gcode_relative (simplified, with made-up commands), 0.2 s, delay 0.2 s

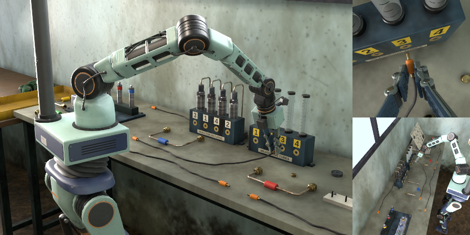R 638 -228 65, 39 8 -92, 20 -98 0, 13. Base. Camera -597 -1366 700, 54 78 -30, 82 -57 1

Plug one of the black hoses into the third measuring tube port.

G91 G1 X7.6 Y1.0 Z0.4 A-0.1 B0.2 C0.0 S0.4
